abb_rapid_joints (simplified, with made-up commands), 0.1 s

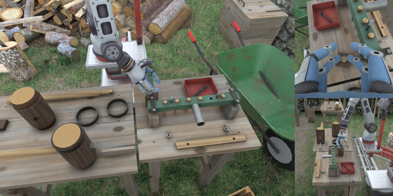R joints -11 18 142 87 37 -58, 645 223 132, 13 63 -76, 98 -21 0, 31, tips 19 -23 147, 18 24 146, -18 14 148, -18 -14 148. Torso joints 411. Base. Camera 1194 147 739, -63 5 -78, 11 99 -3
MoveAbsJ [-11.0,17.8,141.9,87.4,36.7,-57.9], v10, fine, tool0;
g_MoveTo 31.0;
Set_thumb [18.5,-23.3,146.7];
Set_index [18.4,23.7,146.3];
Set_middle [-18.4,14.1,148.0];
Set_ring [-18.4,-14.3,147.8];
Set_torso [411.0];
Set_base [0.0,0.0,0.0];

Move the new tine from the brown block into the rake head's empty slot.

MoveAbsJ [-11.0,16.7,141.8,85.7,36.7,-55.7], v80, fine, tool0;
g_MoveTo 30.5;
Set_index [18.4,23.1,146.3];
Set_middle [-18.4,7.5,145.8];
Set_ring [-18.4,-8.1,145.6];
